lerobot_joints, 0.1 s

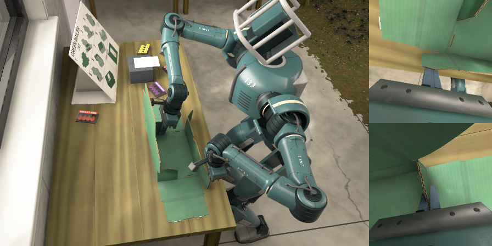R joints 107 14 -112 108 -98 69 -86, 430 -2 17, 31 1 -95, 4 -100 0, 2. L joints 110 83 -107 138 99 -84 57, 291 270 51, 0 -14 -99, 3 -99 14, 0. Torso joints 263. Base. Camera 556 978 1111, -15 -67 -73, -98 19 3
{"right_j1.pos": 106.9, "right_j2.pos": 13.8, "right_j3.pos": -111.9, "right_j4.pos": 108.2, "right_j5.pos": -98.2, "right_j6.pos": 68.6, "right_j7.pos": -86.3, "right_grip.pos": 2, "left_j1.pos": 110.1, "left_j2.pos": 83.2, "left_j3.pos": -106.7, "left_j4.pos": 138.5, "left_j5.pos": 98.8, "left_j6.pos": -83.7, "left_j7.pos": 56.7, "left_grip.pos": 0, "t1.pos": 263.3, "forward.pos": 0.0, "left.pos": 0.0, "turn_left.pos": 0.0}

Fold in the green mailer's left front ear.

{"right_j1.pos": 105.2, "right_j2.pos": 13.6, "right_j3.pos": -113.1, "right_j4.pos": 106.9, "right_j5.pos": -98.7, "right_j6.pos": 67.6, "right_j7.pos": -87.4, "right_grip.pos": 0, "left_j1.pos": 111.5, "left_j2.pos": 80.8, "left_j3.pos": -109.0, "left_j4.pos": 132.8, "left_j5.pos": 99.3, "left_j6.pos": -83.2, "left_j7.pos": 53.0, "left_grip.pos": 0, "t1.pos": 262.1, "forward.pos": 0.0, "left.pos": 0.1, "turn_left.pos": 0.0}
